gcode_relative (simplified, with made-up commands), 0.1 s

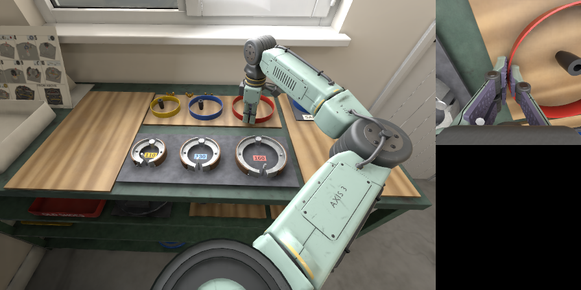R 788 -93 31, 0 0 -100, 97 -25 0, 3. Base. Camera 235 3 491, 67 3 -74, 4 -100 0

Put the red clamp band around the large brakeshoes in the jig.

G91 G1 X0.0 Y0.0 Z7.0 A0.0 B0.0 C0.0 S0.1
